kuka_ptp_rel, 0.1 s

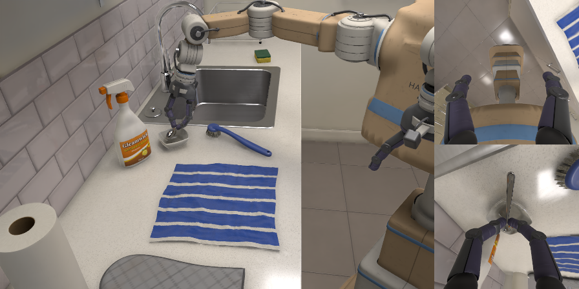R joints 89 96 -92 66 -69 6 -47, 269 -730 64, 31 -8 -95, -29 94 -17, 1, tips 0 -8 146, 0 9 147. L joints 142 -10 -107 97 -54 46 -66, 283 -11 236, 0 0 -100, 0 -100 0, 126, tips 0 75 146, 0 -74 147. Torso joints 562. Camera 855 124 669, -55 -62 -56, -72 69 -6

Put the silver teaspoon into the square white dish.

R: PTP_REL {A1 -0.71, A2 0.12, A3 -1.12, A4 0.52, A5 1.88, A6 0.53, A7 0.65}
R: GRIP(0.0)
